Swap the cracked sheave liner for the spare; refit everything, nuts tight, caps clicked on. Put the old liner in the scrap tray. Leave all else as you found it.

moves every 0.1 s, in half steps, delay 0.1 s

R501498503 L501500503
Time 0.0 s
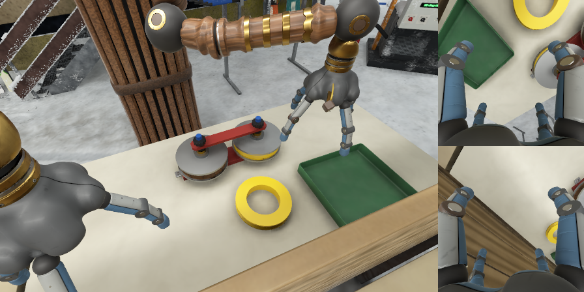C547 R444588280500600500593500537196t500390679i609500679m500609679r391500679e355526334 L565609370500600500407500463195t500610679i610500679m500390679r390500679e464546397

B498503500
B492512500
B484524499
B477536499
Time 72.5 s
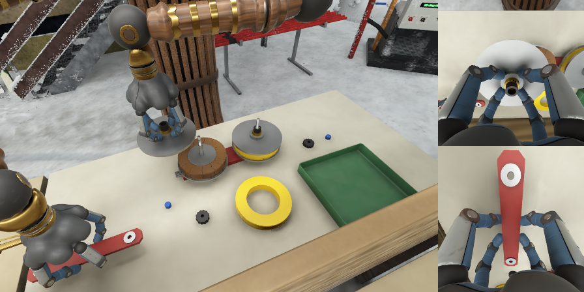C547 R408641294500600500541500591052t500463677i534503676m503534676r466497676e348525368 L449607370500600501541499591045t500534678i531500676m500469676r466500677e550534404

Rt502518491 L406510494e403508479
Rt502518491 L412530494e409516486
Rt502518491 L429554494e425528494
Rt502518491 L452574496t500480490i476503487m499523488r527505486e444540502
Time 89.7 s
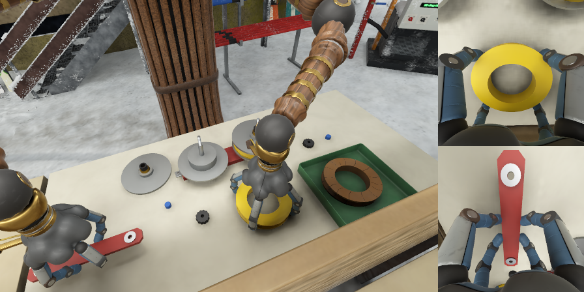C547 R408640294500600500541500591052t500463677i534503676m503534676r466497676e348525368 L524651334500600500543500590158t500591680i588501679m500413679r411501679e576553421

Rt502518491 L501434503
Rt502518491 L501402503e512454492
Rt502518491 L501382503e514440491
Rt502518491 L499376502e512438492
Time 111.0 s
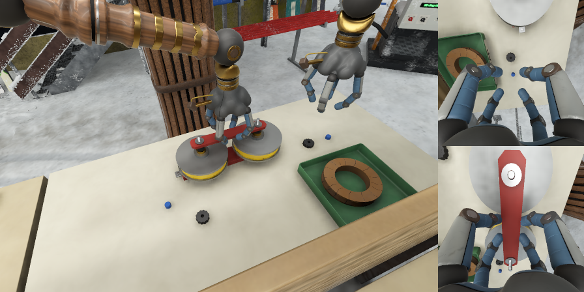C547 R500625382500600500540500592053t500462677i535505676m504535677r465496676e409513353 L578607396500600500416500555058t500539679i538500679m500462679r462500679e624539489

Rt500498500i502498500r498502500
Rt500497500i503498500m499503500r497502500
R497500501t500489501i513497501m497513501r487503501
Rt500483501i520496501m496520501r480504501
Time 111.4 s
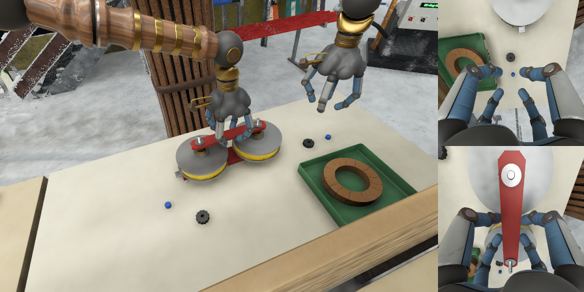C547 R500626382500600500540500592059t500459677i537504677m504537677r462496677e409514353 L578607396500600500416500555058t500539679i538500679m500462679r462500679e624540489

Rt500487502i515497502m497515502r483503502
Rt500495501r492501501
R497494501 L496500500t500501500i501500500m500499500r499500500
R497488501 L490510498
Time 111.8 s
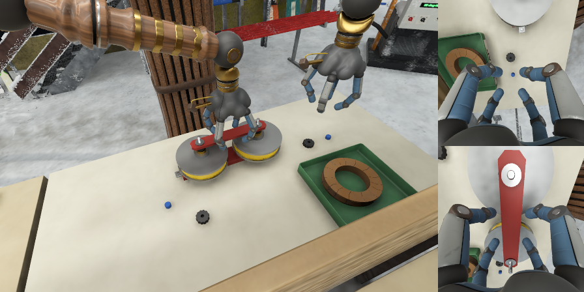C547 R500626382500600500540500592091t500444679i554500678m500554679r445500678e409515353 L578607396500600501416500555058t500539679i538500679m500462679r462500679e624540489

R497478501e502482501 L488526498500502500500
R497466501 L486550497498504499500i501500500r499500500
R496452494 L487572499498508499500
R487438478 L493592502500518500500e489540496
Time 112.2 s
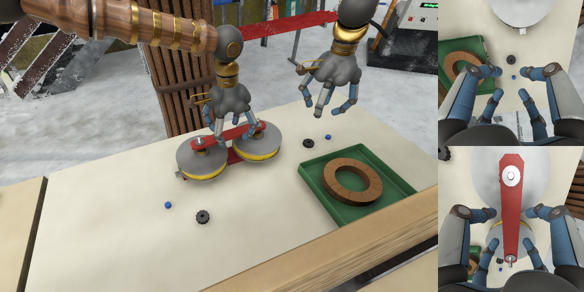C547 R500623382500600500540500592090t500445679i555500679m500555679r445500678e409511354 L577611395500600500417500556059t500540679i539500679m500461679r461500679e623544488

R478436451t500505500i496500500m500495500r504500500 L496596500500526500500e489536496
R465460418t500510500i490500500m500490500r509500500 L496586500498530499500e489532496
R456482393500498500500t500512500i488500500m500488500r511500501 L496568500498528499500
R449496382500492500500t500510500i488500500m500489500r511500501e441506503 L497544501500522500500
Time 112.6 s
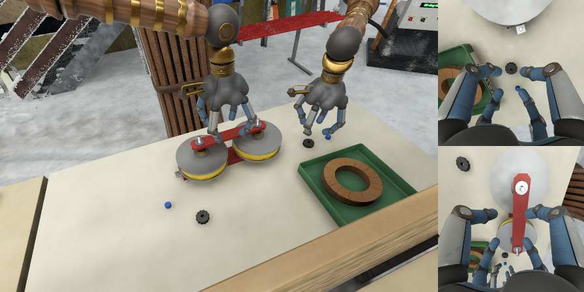C547 R496610372500600500540500592082t500450679i552500679m500551679r448500678e400503354 L576634395500600500428500570059t500540679i540500679m500461679r460500679e620552488

R450498380500482500500i495500500m500494500r505500500e454508503 L499524502500512500500
R452498381500468500500t500503500i496500500m500496500r505500500e460508504 L499508504498504499500
R454502386498454499500t500505498i494500498m500493498r507500498e469514503 L499500504
R457510395498444499500t500501500i499500500m500499500r501500500e478526500
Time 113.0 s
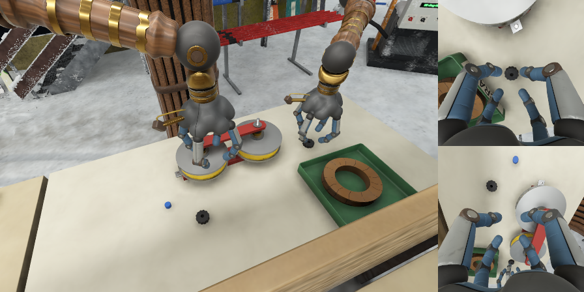C547 R486610345500600501527499596062t500460679i542500679m500541679r457500679e388504355 L576641395500600500436500577059t500540679i540500679m500461679r460500679e619554488

R463526408498436499500i499500500r501500500e490534498
R472562433498430499500t500498501i501500501e501552496
R483596461496430500500e513570494
R492610486496440500500e519572496
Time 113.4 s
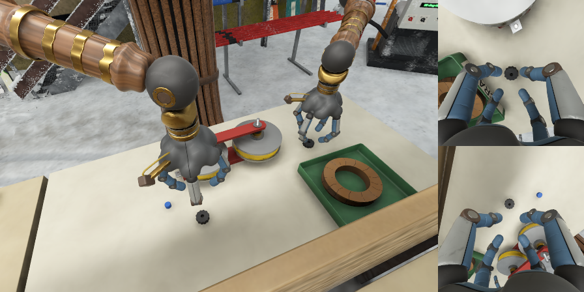C547 R479614326500600501487499599059t500461679i539500678m500539679r460500679e384512355 L576640395500600500436500577059t500540679i540500679m500461679r460500679e619554489

R498602499498452499500e522568498
R502576505498466499500e517550500
R500546506498480499500e513530501
R499518504
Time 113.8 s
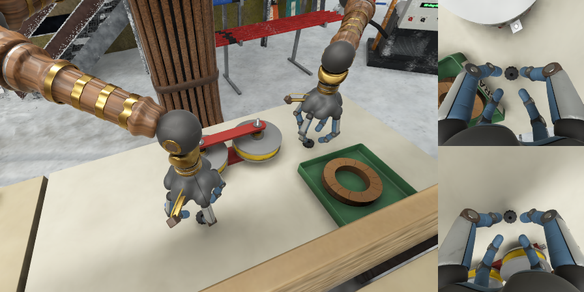C547 R477638323500600501446499584060t500460679i540500679m500540679r460500679e387525354 L576641395500600500436500577059t500540679i540500679m500461679r460500679e619554489

R499504504498498499500
hold
hold
R499508502t500503500i497500500m500497500r503500500 L499508502t500497500i497500500m500503500r503500500
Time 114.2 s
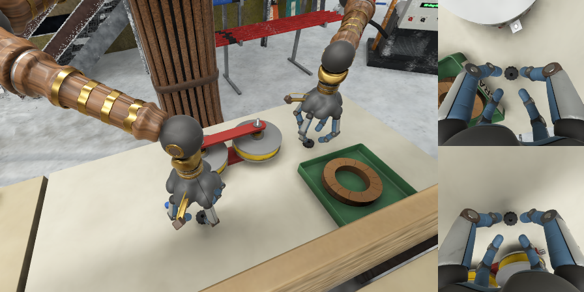C547 R477641323500600500442500582060t500460679i540500679m500540679r460500679e388526355 L576640395500600500436500577059t500540679i540500679m500461679r460500679e619554489

R499520502t500503499i496500499m500495499r504500499 L499518502t500498499i495500498m500504498r505500498
R499530502t500502500i498500500m500498500r502500500 L499528502t500499500i498500500m500502500r503500500
R500536500t500503499i495500499m500495499r505500499 L499534502t500498500i496500499m500504499r504500499
R499536502t500507497i490500496m500490496r510500496 L499534502t500494498i491500497m500509497r509500497
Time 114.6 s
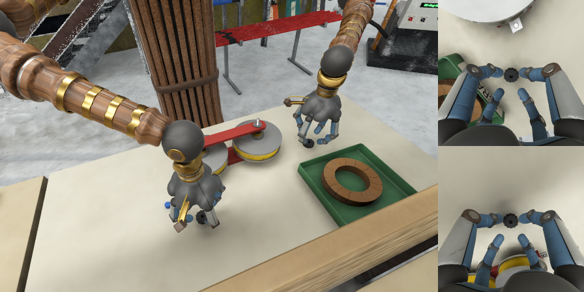C547 R478645323500600500442500582054t500463678i537500678m500536679r463500678e388529355 L576644395500600500436500577055t500538678i536500678m500464678r464500678e619556489

R497530501t500501499i498500499m500497499r502500499 L499528502t500497500i497500500m500502500r502500500
R497518503t500503499i495500498m500494498r505500498e508512501 L499518504t500493501i494500501m500505501r505500501
R497510503t500500503i501500503m500500503r499500503e513504499 L497508501t500493501i500500502m500500502r500500502
Rt500507502i495500502r505500502e509504499 L497502501t500497501i497500501m500502501r503500501
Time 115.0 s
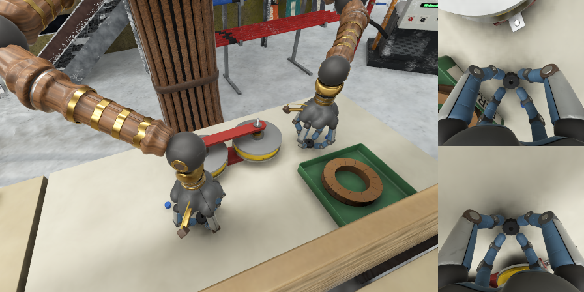C547 R478651323500600500442500582045t500466677i531500676m500531677r468500676e390533355 L576651395500600500436500577046t500533678i532500678m500468678r468500678e617560489

R499500502t500502501i500500502m500499502r500500502 Lt500496500i496500500m500504500r505500500
Rt500505500i496500500m500496500r504500500 L499500502
Rt500502499i497500499m500495498r503500499 Lt500498499i497500499m500503499r503500499
Rt500506497i491500496m500491496r509500496 Lt500494497i492500496m500508496r508500496
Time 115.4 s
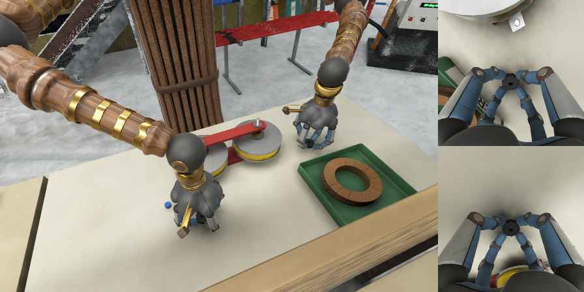C547 R478652323500600500442500582040t500470679i529500679m500529679r470500679e390533355 L576652395500600500436500577037t500528679i529500679m500471679r472500679e617560489

Rt500509495i487500493m500486493r513500493 Lt500491495i486500493m500514493r514500493
L497498501t500490495i485500492m500515493r515500492
Ri488500494r512500494 Lm500514493
R497496501t500508496i487500494 L497496501
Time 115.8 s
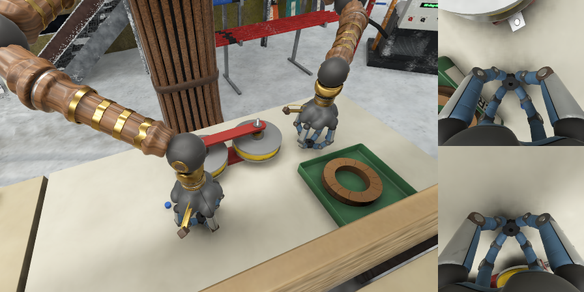C547 R478652323500600500442500582036t500472678i527500678m501527678r473500678e390533355 L576652395500600500436500577035t500526678i527500678m500472678r473500678e617560489

R497484501t500509496m499486493r513500494 L497484501e504486491
R497466501 L497466501
R499444502500498500500 L499444502500496500500
R499426504500494500500e493458497 L497426501500490500500
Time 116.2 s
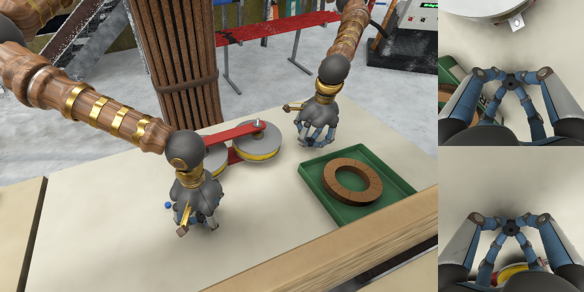C547 R478649323500600500442500582035t500473678i527500678m501527678r473500677e389531355 L576648395500600500436500577034t500526678i527500678m500472678r473500678e618558489

R497406503500488500500e488444498 L497406501500482500500
R498394506500482500500e487440499 L493392502502474501500e513458490
R497392518502474501500e487440501 L480390501502462501500e508460479
R498394533502468501500e483440504 L462394498500454500500
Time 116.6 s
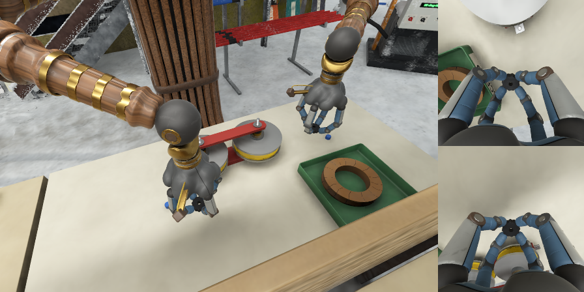C547 R478630323500600499435501576035t500473678i527500678m501527678r473500677e385519355 L576629395500600500427500568034t500526678i527500678m500473678r473500678e621550489

R496412561502464501500e483446506 L435414496500446500500
R495432584502460501500e480456507 L412432496502438501500
R494458598500458500500e487470506 L395458494502436501500
R493478607502458501500i486501493r513499494e490482505 L389480493500438500500
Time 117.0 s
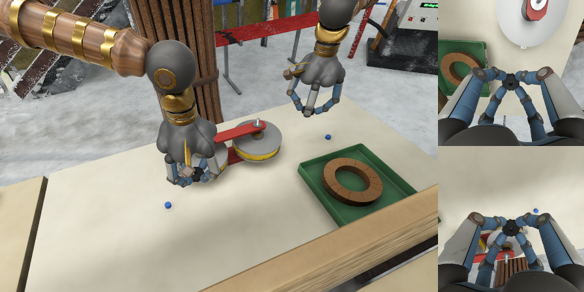C547 R477612333500600500420500560035t500473678i527500678m501527678r473500677e380506356 L566611394500600499408500539034t500526678i527500678m500473678r473500678e620546481

R493492611502462501500e495492502 L384494494500444500500
R495502612502468501500e504498500 L386500494500450500500
R497508602502474501500e510502497 L397506494500458500500
R496510587502478501500e512508496 L412510496500468500500
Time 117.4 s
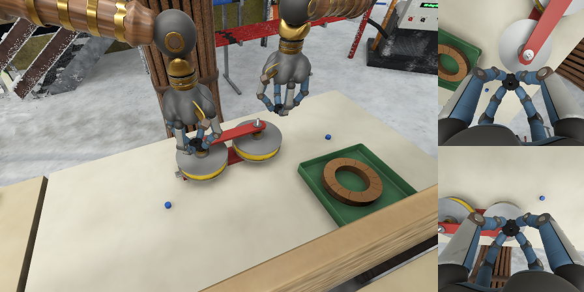C547 R476607359500600499405500530035t500472678i527500677m500527678r473500677e378502357 L539607392500600500400500491034t500526678i527500678m500473678r473500678e613552464

R498512559503484499500e508510497 L440512500499478502500i486499494m499513494r513501494
R499514536503492499500e508514497 L467514502499486502500
R499514514 L487514501
R500512506 L497512501
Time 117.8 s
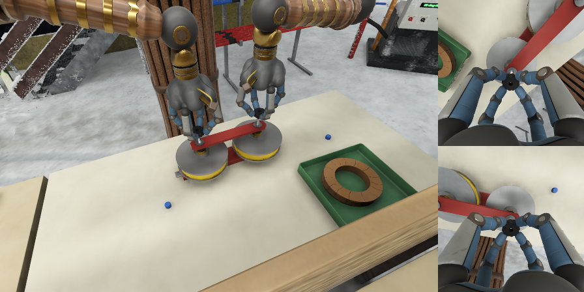C547 R476610372500600500402500519035t500472678i527500677m500527678r473500677e380503357 L526610392500600500404500473034t500526678i527500678m500472678r473500678e606556455

R499510502 L501508503
R499506502 L499504502
L499502502
L499500502
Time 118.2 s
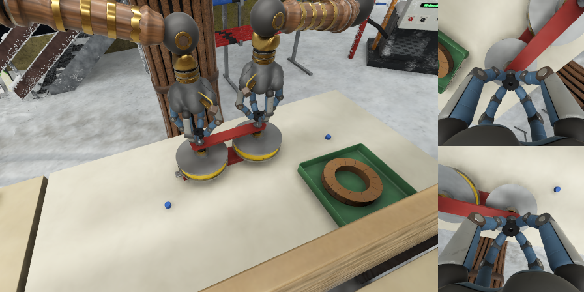C547 R476613373500600500402500518035t500472678i527500677m500527678r473500677e380505356 L525613392500600500404500472034t500526678i527500678m500472678r473500678e605558455

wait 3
Rt500510495i487502494m499487494
hold
L501500503
hold
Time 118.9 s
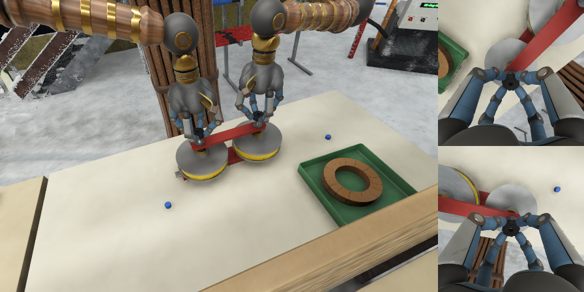C547 R476613373500600500402500519035t500473678i527501677m500527678r473500677e380505356 L525613392500600500404500472034t500526678i527500678m500472678r473500678e605558456

hold
hold
R499506502t500510495i486501493m499485493r514499493 L497504503t500490495i485500492m499514493r515500493
R499512502 L497510503
R499516502i485501493 L499514502
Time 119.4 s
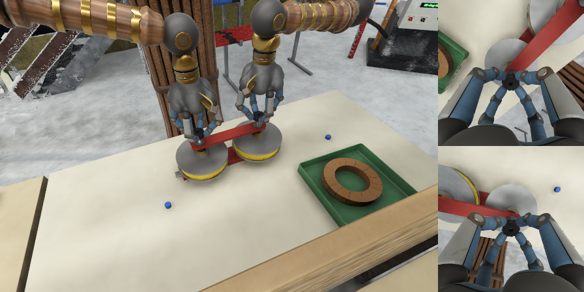C547 R476613373500600500402500518035t500473678i527501677m500527678r473500677e380505356 L525613392500600500404500472034t500526678i527500678m500472678r473500678e605558456

R499518502 L499518502
R499520504 L499522504
R499520504 L499520504
R499512502 L499512502
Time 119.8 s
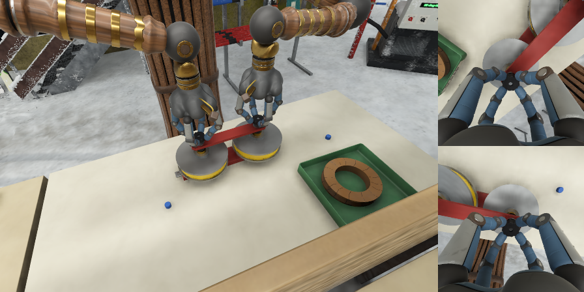C547 R476617373500600500402500518035t500473678i527501677m500527678r473500677e381508356 L525617392500600500404500472034t500526678i527500678m500472678r473500678e605561457

hold
L499502504
hold
R499500502500504500500 L499502504500504500500
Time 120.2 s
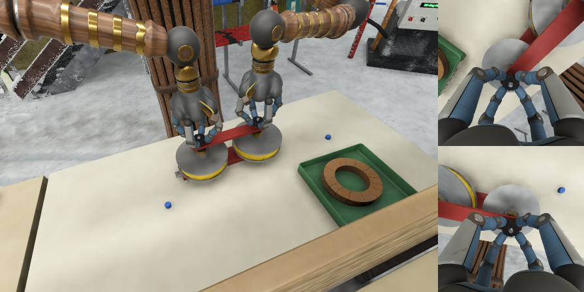C547 R476619373500600500402500518035t500473678i527501677m500527678r473499677e381509356 L525619392500600500404500472034t500526678i527500678m500472678r473500678e605561457

R499500502500528500500e504502500 L499502502500530500500
R499500502500558500500 L499502502500558500500e508470490
R499500502500578500500 L501502503500578500500
R499500502500588500500 L501502503500590500500e509460488
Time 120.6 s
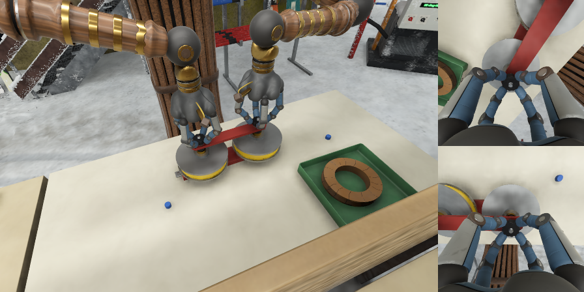C547 R476619373500600500411500546035t500473678i527500677m500527678r473500677e381510356 L525619392500600500400500501034t500526678i527500678m500472677r473500678e606558456

R499500502500592500500 L499502502500594500500
R499500502500594500500e496520500 L499502502500596500500e507460488
R499500502500594500500 L499502502500596500500
R499500502500594500500 L501502503500594500500
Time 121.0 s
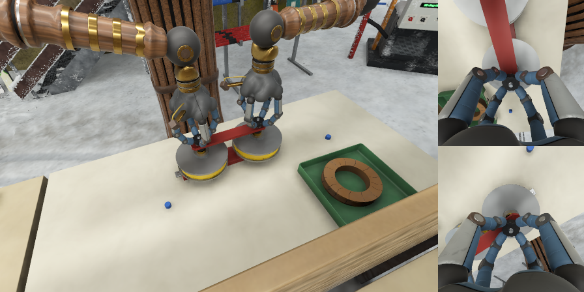C547 R476619373500600500462500593035t500473678i527500677m500527678r473500677e379514356 L525619392500600500425500566034t500526678i527500678m499473677r473500678e608549454

R499498502500594500500e497520501 L499502502500594500500t500490495m501514493r515500492e504464489
R499500502500594500500 L499502502500596500500
R499500502500594500500e497522501 L499502502500596500500
R499498502500594500500 L500500500500594500500e504466491
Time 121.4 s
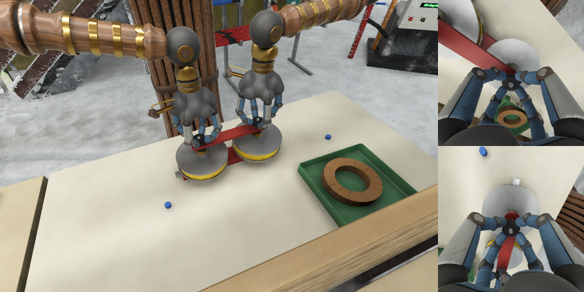C547 R476619373500600500524500597035t500473678i527500677m500527678r473500677e378518356 L525619392500600500477500597034t500526678i527500677m500473677r473500678e609542452

R499498502500594500500 L499500502500594500500
R499500502500594500500 L499502502500596500500
R499500502500592500500e497524501 L499500502500596500500e496468488
R499498502500592500500 L499500502500594500500
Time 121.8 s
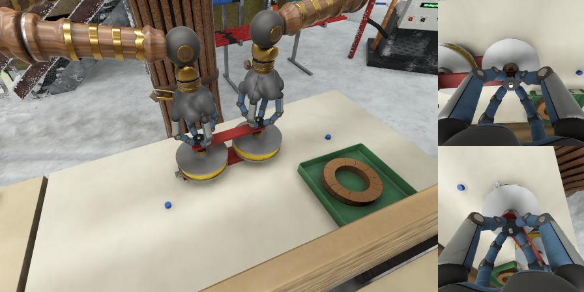C547 R476619373500600500587500550035t500473678i527500677m500527678r473500677e376524357 L525619392500600500554500584034t500526678i527500677m500473677r473500678e610535451

R499498502500594500500e495522502 L499502502500594500500
R499498502500594500500m500485493r514500494 L499500502500594500500
R499500502500594500500 L497500501500594500500e497476490
R499498502500594500500 L497500501500594500500
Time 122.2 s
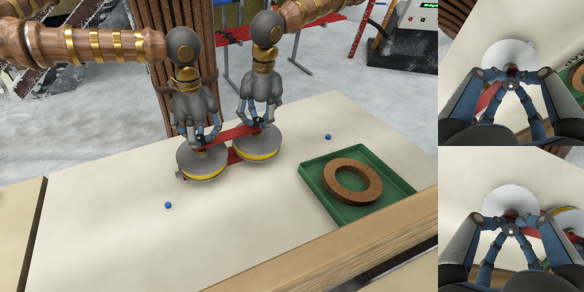C547 R476619373500600500600500490035t500473678i527500677m500527678r473500677e375528357 L525619392500600500593500536034t500526678i527500677m500473677r473500678e610528449

R499498502500592500500e499526504 L497500501500594500500e495474490
R499500502500592500500 L499500502500594500500t500489495m501514494r515499493
R499498502500594500500e498530506 L499500502500594500500
R499498502500594500500 L499500502500594500500
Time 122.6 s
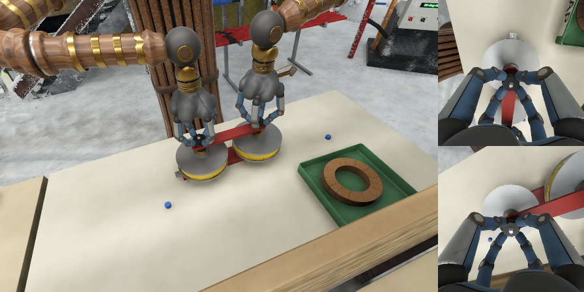C547 R476619373500600500562500422035t500473678i527500678m501527678r473500678e374535358 L525619392500600500591500458034t500526678i527500677m500473677r473500678e609522447

R499500502500594500500e497532507 L497500501500594500500e495480492
R499498502500594500500 L497500503500594500500
R499498502500594500500e499534508 L499500504500594500500e495480492
R499498502498594499500 L499500504500594500500
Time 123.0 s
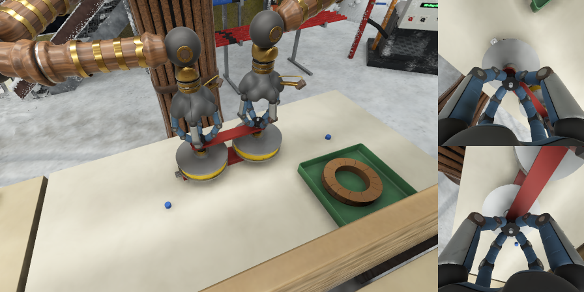C547 R476619373500600501495501400035t500473678i527500678m501527678r473500678e373542360 L525619392500600500541500409034t500526678i527500678m500473677r473500678e608518446

R499498502498594499500e501534509 L499500504500594500500
R499498502500594500500 L499500504500592500500
R499498502500590500500t500506497i492501496m499492496r508499496e502536511 L499500502500588500500t500494497i492500496m500508496r508500496e494484493
R499498502500580500500t500501500i499500500m500499500r501500500 L499500502502580501500t500499500i499500500m500501500r501500500
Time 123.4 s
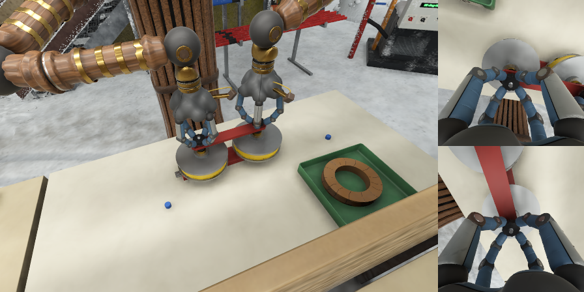C547 R476619373500600500438500422035t500473678i527500678m501527678r473500678e372550362 L525619392500600500480500402034t500526678i527500678m500472678r473500678e607514445

R499498502500558500500t500499500i501500500m500501500r499500500 L499500502500558500500t500501500i501500500m500499500r499500500
R499498502500528500500t500499500i501500500m500502500r499500500 L499500502500528500500t500502500i501500500m500499500r499500500
R499500502t500498499i502500499r498500499 Lt500502500i502500500m500498500r498500500
Rt500498500i502500500m500502500r498500500 Lt500502500i502500500m500497500r497500500
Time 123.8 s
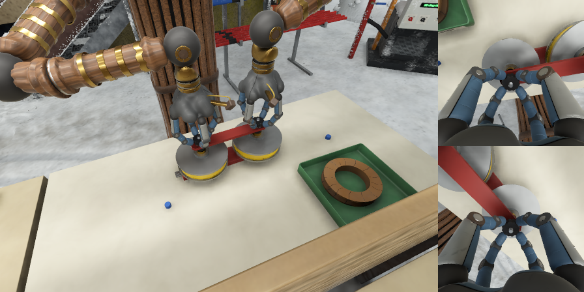C547 R476619373500600500410500456039t500471678i529500678m501529678r471501678e372556364 L525619392500600500440500420038t500528678i529500678m500471678r471500678e607511444

Rt500498500m500502500r498500500 Lt500502500i503500500
Rt500499500m500502500 Lt500503500i502500500m500499500
Rt500498500i502500500m499503500r498500500 Lt500503500i502500500m500499500r498500500
R500498504t500498501i503500501r498500501 Li502500501m500499501
Rr498500501 Lm500498501r498500501
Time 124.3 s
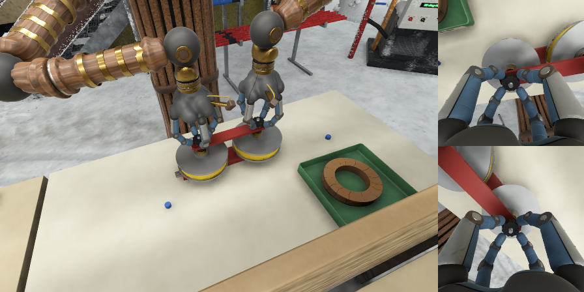C547 R476619373500600500410500455043t500469678i531500678m501531678r469501678e372556364 L525619392500600500441500420044t500532678i532500678m500468678r469500678e607512444

Lt500501501
R499500502 Li501500500
Rm500501501
R499500502500498500500r499499500e504492495 L499498504500498500500
R499498504500474500500e503482493 L499498504500474500500e500502500
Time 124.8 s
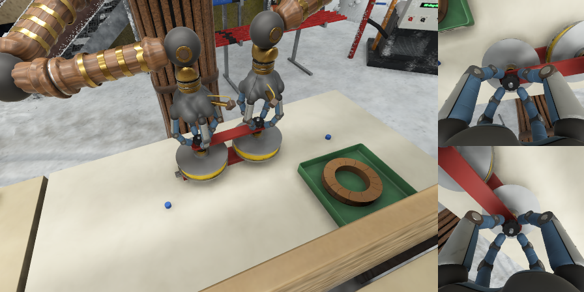C547 R476620373500600500411500455047t500467679i533500679m500534679r467501679e372556364 L525619392500600500441500419047t500534679i533500679m500467679r467500679e607512444

R499498502500444500500 L501498503498444499500
R499498502498424499500e502470490 L501500503498424499500
R499498502500412500500 L499500502500412500500
R499498502500408500500e505460487 L499498502500408500500e502520501
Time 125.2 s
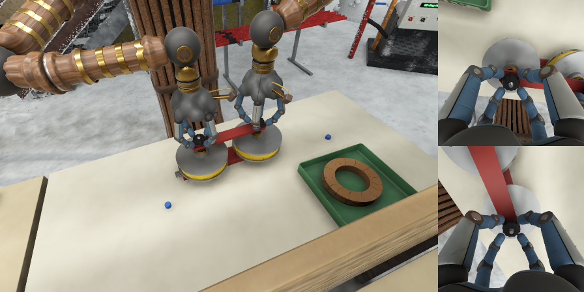C547 R476619373500600500439500421048t500467679i533500679m500534679r466500679e372551363 L525619392500600500481500402047t500534679i534500679m500467679r467500679e607513445

R499498502500406500500 L499500502500406500500
R499498502500406500500e504462489 L499500502500406500500e501520503
R499498502500408500500 L499500502500406500500
R499498502500408500500 L499498502500408500500
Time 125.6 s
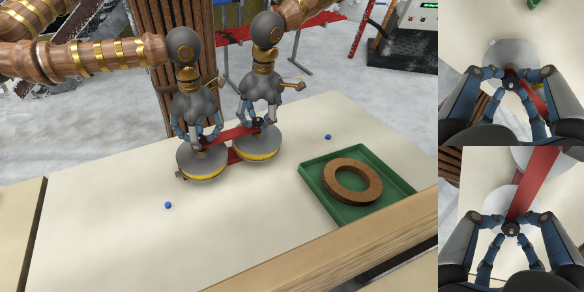C547 R476620373500600500506500400048t500467679i533500679m500534679r466500679e373542360 L525619392500600500551500414047t500534679i534500679m500467679r467500679e608517446

R499500502500406500500e505470493 L499498504500408500500e504520501
R499498502500406500500 L499500504501406498500
R499498502500406500500e505470493 L497500501500406500500
R499500502500406500500 L499498502500408500500
